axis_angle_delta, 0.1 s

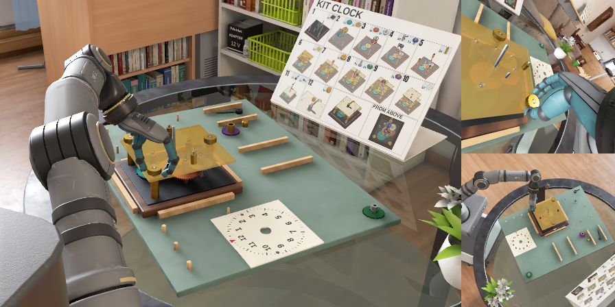R 528 189 98, 0 0 -100, 12 -99 0, 30, tips 13 17 105, 20 60 105, 5 60 105. Base. Camera -298 -237 649, 83 28 -49, 34 -94 3

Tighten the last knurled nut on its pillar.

position: 0.0 0.0 0.3; rotation: 0.65 0.14 0.75 0.3; thumb: 0.0 0.1 0.0; index: 0.0 0.0 0.0; middle: 0.0 0.0 0.0
base: 0.0 0.0 0.0
